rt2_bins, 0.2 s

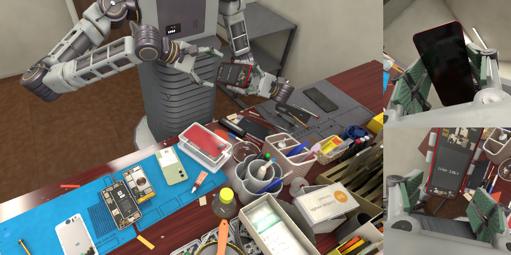R 426 -52 1037, 15 84 -53, 40 -54 -74, 85. L 485 17 1025, -14 -85 51, -41 52 75, 71. Camera 999 -431 1505, -59 32 -74, 46 89 1

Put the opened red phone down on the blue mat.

0 129 140 124 131 126 128 61 128 128 128 128 128 128 114
